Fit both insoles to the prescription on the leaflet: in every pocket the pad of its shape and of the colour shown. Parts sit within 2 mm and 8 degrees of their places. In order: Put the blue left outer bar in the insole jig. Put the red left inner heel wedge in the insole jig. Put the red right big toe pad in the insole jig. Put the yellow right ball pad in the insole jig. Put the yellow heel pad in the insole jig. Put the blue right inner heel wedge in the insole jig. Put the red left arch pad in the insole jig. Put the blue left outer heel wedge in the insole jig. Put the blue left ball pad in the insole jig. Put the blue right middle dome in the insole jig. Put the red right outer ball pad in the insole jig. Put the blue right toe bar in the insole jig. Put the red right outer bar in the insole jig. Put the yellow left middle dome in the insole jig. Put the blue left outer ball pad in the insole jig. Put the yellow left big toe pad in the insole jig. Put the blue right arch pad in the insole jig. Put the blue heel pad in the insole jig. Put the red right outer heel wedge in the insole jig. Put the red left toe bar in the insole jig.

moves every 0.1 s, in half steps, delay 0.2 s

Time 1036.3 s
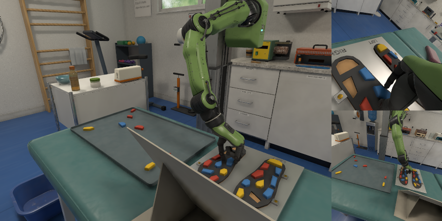C521 R554603402498600499589501455014t514526624i515567626m506543574r490540566e529498456

R499444503e503452496
R499448503e501454497
R500452504e500458500
R500456504e499460503
R500468504e495466507
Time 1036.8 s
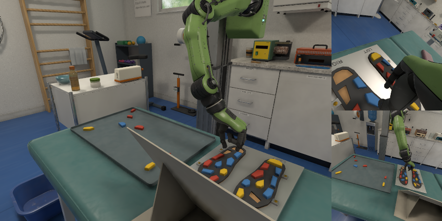C521 R554589402499600500589501455014t514526624i515567626m506543574r490540566e529484455

R502484504e496484506
hold
R501500497
hold
hold
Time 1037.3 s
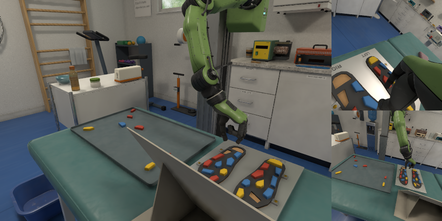C521 R554585403498600499589501455014t514526624i515567626m506543574r490540566e529480456

hold
B500500494
B500500482
B500500468
R496500502 B500500455
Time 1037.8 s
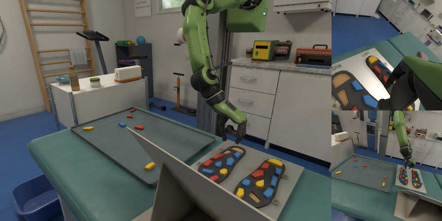C521 R551585404498600499588501453014t514526624i515567626m506543574r490540566e527480457

B500500445
R496500502 B500500436
B500500431
B500500427
R500500500500502500500 B500500427
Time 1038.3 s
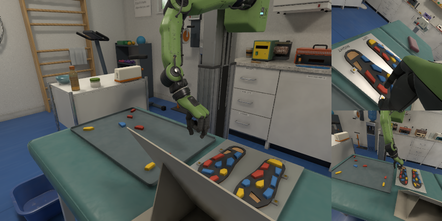C521 R518585418498600499576501435014t514526624i515567626m506543574r490540566e507480476

B500500429
B500500433
B500500441
B500500450
R502498499 B500500461
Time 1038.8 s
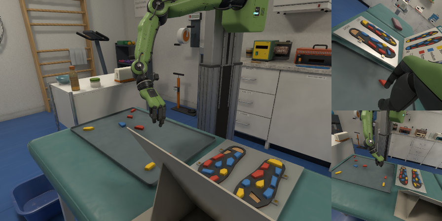C521 R485585445498600500556501417014t514526624i515567626m506543574r490540566e489480504

B500500474
R504498498 B500500488
hold
hold
R502500499
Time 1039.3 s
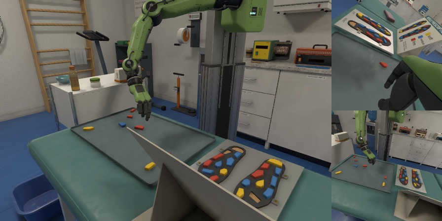C521 R476585455498600500548501412014t514526624i515567626m506543574r490540566e485480513

hold
hold
R479514515507526501500t501499500i500501499
R458528533513550503500t501494500i500506499
R449532542513560503500
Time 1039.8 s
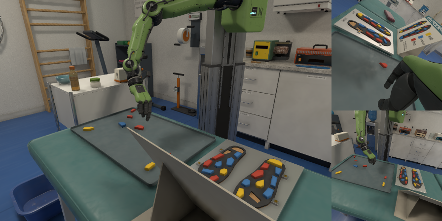C521 R475586456498600502541503409014t515526624i515567626m506543574r490540566e485480514

R449530542509560504500
R449526542507560505500t500498500
R453522544506560504500
R453520549503560505500
R454518551501560506500
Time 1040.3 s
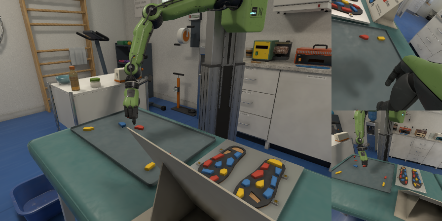C521 R461594468500599512485512402023t515520624i515573625m506543574r490540566e485483521

R456514554499560507500
R456510559497560508500
R458506562496560509500
R462502562494558510500
R469500554494548510500
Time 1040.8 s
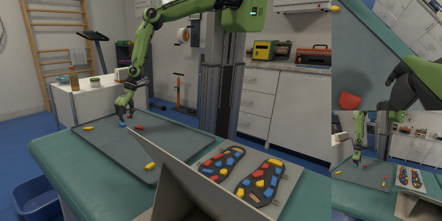C521 R448598484501599511433508427023t515520624i515573625m506543574r490540566e485485527

R477498543495534507500
R488498524497518504500
hold
hold
hold
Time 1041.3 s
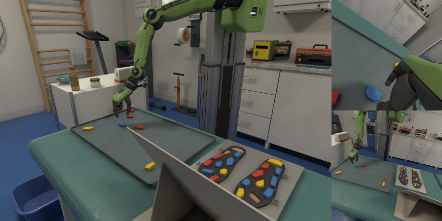C521 R443598493498600507415502447023t515520624i515573625m506543574r490540566e485485531

R498518492494498496500
R497536486490498494500
R499538489491498496500
R499530494496500500500
R500524496496500502500
R500518496
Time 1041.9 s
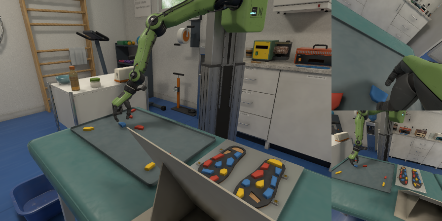C521 R443604491501600501416501446023t515520624i515573625m506543574r490540566e489496535

R501514497
R500510500
hold
hold
hold
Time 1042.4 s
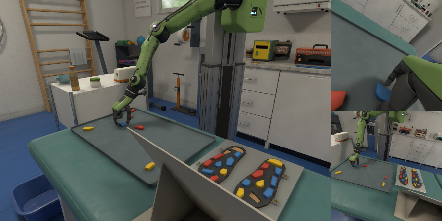C521 R443609490500600500416500446023t515520624i515573625m506543574r490540566e492501535

hold
Rt500504500i500497500
Rt500505500
Rt500505500i500497500
Rt500504500i500497500
Rt500504500i500497500
Ri499497500
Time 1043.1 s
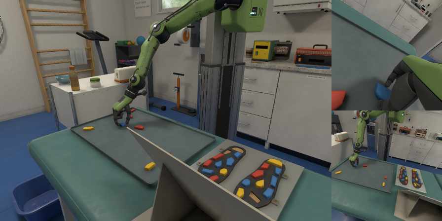C521 R443609490500600500416500446017t515525624i516571625m506543574r490540566e492501535

Rt499504500i499497500
Rt500499500i500496500
Rt500503499i500497499
Rt501507498i501494498m500500498r500500498
Rt501512497i501491498m500500497r500500497
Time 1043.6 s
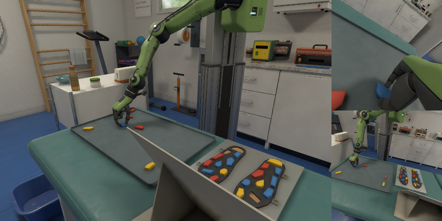C521 R443609490500600500416500446014t515527625i515568625m506543574r490540566e492501535

R500494500m500500497
R500488500i501491498m500500497r500500497
R500482500i501490498m500500497r500500497
R504476495502502499500m500500497
R525466469500502504500t501511497m500500497r500500497
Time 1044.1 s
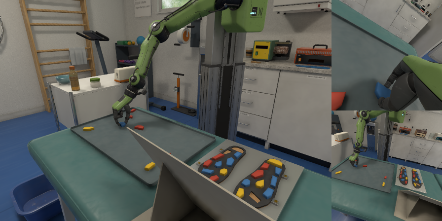C521 R443607490500600500416500446011t515529624i515567625m506543570r490540562e490498535

R550462445500504509500
R575472441498504510500i502489497m500500497r500501497
R589484450496506506500
R595494458494510505500m500500497r500501498
R599498460493510504500
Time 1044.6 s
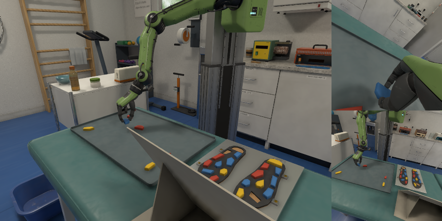C521 R455599479494600500414495449011t515530624i515567625m506543566r490541558e486490529

R600502462495512503500
R601504460496514500500m500501499r500501499
R601504460498514496500
R598504459500514496500
R598502459501516493500
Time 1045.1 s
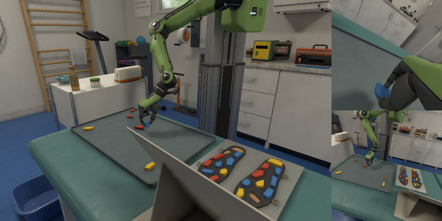C521 R482599467492600496409491460011t515530624i516567625m506544563r490542556e494505532

R595502462503516492500
R580500468504514491500
R561500475504512494500
R534500487502506495500
hold
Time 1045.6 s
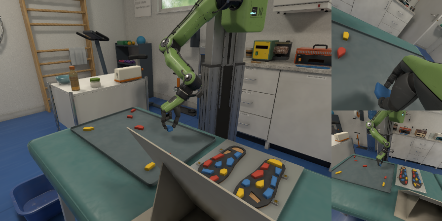C521 R506599457498600499404498473011t515530624i516567625m506544563r490542556e508523529

hold
hold
hold
hold
B500500507
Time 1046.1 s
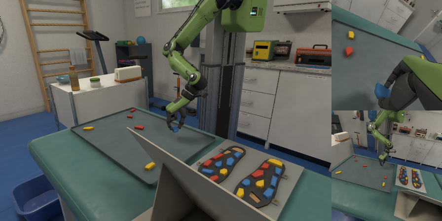C521 R509599456500600499403500475011t515530624i516567625m506544563r490542556e509524529

B500500520
B500500535
R502498499 B500500547
R504498498 B500500557
B500500565
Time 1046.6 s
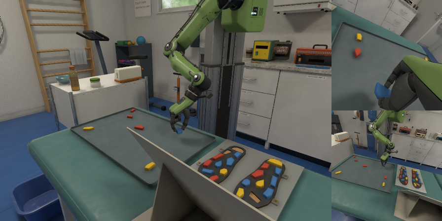C521 R517599450500600499405500468011t515530624i516567625m506544563r490542556e512524520

B500500571
B500500573
R502500499 B500500572
B500500568
B500500561
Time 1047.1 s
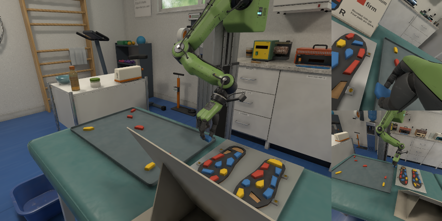C521 R548599432500600499417500444011t515530624i516567625m506544563r490542556e526524498

B500500552
R498500501 B500500542
B500500529
B500500514
R496500502
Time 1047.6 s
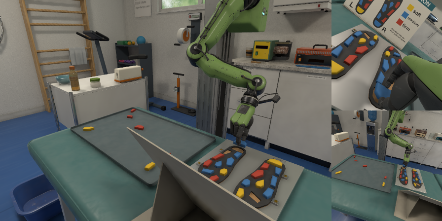C521 R574599423500600499430500429011t515530624i516567625m506544563r490542556e538524485

hold
R500498500500500500500
hold
hold
R496502502
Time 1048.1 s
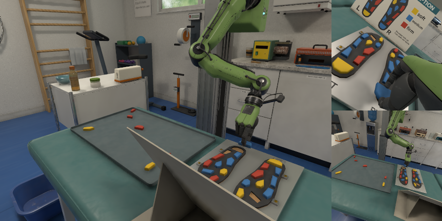C521 R576599423500600499431499428011t515530624i516567625m506544563r490542556e538524485

R476512506498506501500
R457522509498512501500
R468522508
R488516504
R498510501502502499500
